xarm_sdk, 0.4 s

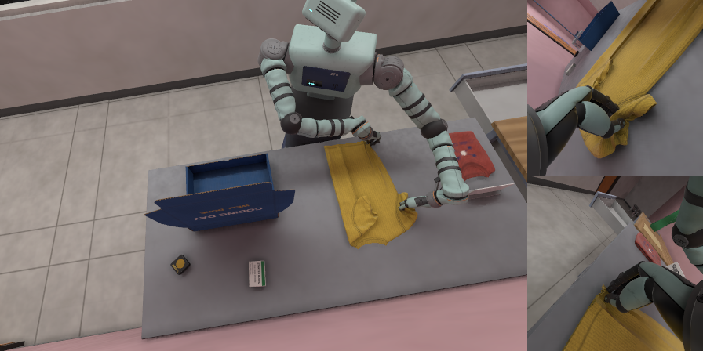R 209 275 817, -1 3 -100, -34 94 3, 0, tips 14 35 103, 19 47 105, 4 48 105. L 491 455 813, 0 0 -100, -37 93 0, 2, tips 14 -35 102, 18 -48 104, 4 -51 104. Base. Camera 928 5 1889, -37 -15 -92, -26 96 -6
right.set_servo_cartesian([208.9, 274.5, 817.1, 178.3, 0.1, -160.2])
right.set_gripper_position(3)
right.move_thumb(14.0, 34.5, 103.0)
right.move_index(18.6, 47.1, 105.4)
right.move_middle(4.1, 47.8, 104.7)
left.set_servo_cartesian([491.3, 455.4, 812.5, 179.8, -0.2, -158.1])
left.set_gripper_position(21)
left.move_thumb(13.7, -34.9, 102.0)
left.move_index(17.9, -48.4, 103.7)
left.move_middle(3.8, -50.6, 103.8)
base.move(0.0, 0.0, 0.0)

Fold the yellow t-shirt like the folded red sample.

right.set_servo_cartesian([209.0, 274.6, 817.0, 178.3, 0.1, -160.2])
right.set_gripper_position(0)
right.move_thumb(16.6, 60.5, 89.0)
right.move_index(16.5, 27.5, 96.0)
right.move_middle(3.8, 39.5, 100.2)
left.set_servo_cartesian([492.0, 454.7, 814.7, 179.8, -0.2, -158.1])
left.set_gripper_position(5)
left.move_thumb(13.7, -41.0, 100.1)
left.move_index(17.7, -41.8, 102.4)
left.move_middle(3.8, -46.6, 103.1)
base.move(0.1, -0.1, 0.0)
